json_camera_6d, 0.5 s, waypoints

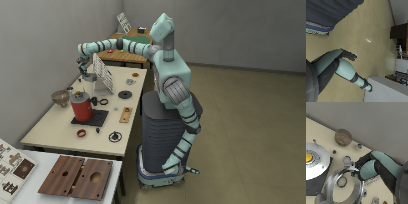R -495 -197 1193, 20 86 47, -81 -13 58, 4, tips 10 31 104, 18 46 105, 4 49 105. L 286 450 1040, 96 17 -24, -18 -32 -93, 81, tips 13 10 103, 18 -89 104, 3 -90 105. Base. Camera 1633, 5 -78 -62
{"right": {"position": [-0.495, -0.197, 1.193], "rotation": [-0.555, 0.498, -0.666, -0.807, -0.126, 0.578], "gripper": 0.004, "thumb": [0.010, 0.031, 0.104], "index": [0.018, 0.046, 0.105], "middle": [0.004, 0.049, 0.105]}, "left": {"position": [0.286, 0.450, 1.040], "rotation": [0.236, -0.933, 0.273, -0.180, -0.318, -0.931], "gripper": 0.081, "thumb": [0.013, 0.010, 0.103], "index": [0.018, -0.089, 0.104], "middle": [0.003, -0.090, 0.105]}, "base": [0.000, 0.000, 0.000]}

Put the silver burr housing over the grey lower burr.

{"right": {"position": [-0.553, -0.137, 1.114], "rotation": [-0.555, 0.493, -0.670, -0.807, -0.125, 0.576], "gripper": 0.000, "thumb": [0.017, 0.065, 0.083], "index": [0.016, 0.025, 0.093], "middle": [0.004, 0.036, 0.098]}, "left": {"position": [0.286, 0.451, 1.040], "rotation": [0.236, -0.932, 0.274, -0.179, -0.319, -0.931], "gripper": 0.081, "thumb": [0.013, 0.010, 0.103], "index": [0.018, -0.089, 0.104], "middle": [0.003, -0.090, 0.105]}, "base": [0.000, 0.000, 0.000]}
